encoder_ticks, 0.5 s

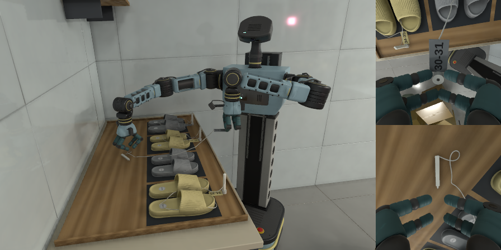R joints 84 46 -85 51 -94 88 24, 587 -418 71, 0 0 -100, -94 33 0, 18, tips 19 -17 109, 19 17 109, -19 16 109, -19 -17 109. L joints 95 21 -79 91 -86 103 -79, 461 35 200, 0 0 -100, -87 -50 0, 17, tips 19 16 109, 19 -17 109, -19 -6 107, -19 6 107. Torso joints 637. Base. Camera 1342 364 599, -80 -48 -37, -51 86 -3
3005,2573,1079,2627,984,3048,2320,18,19,-17,109,19,17,109,-19,16,109,-19,-17,109,3126,2284,1151,3083,1075,3217,1152,17,19,16,109,19,-17,109,-19,-6,107,-19,6,107,637,0,0,2048

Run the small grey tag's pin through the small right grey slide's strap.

2934,2545,1074,2577,983,2969,2298,18,19,-17,110,19,17,109,-19,17,109,-19,-17,109,3126,2284,1152,3084,1075,3217,1152,2,19,12,106,19,-9,104,-19,-3,105,-19,3,105,637,0,0,2048
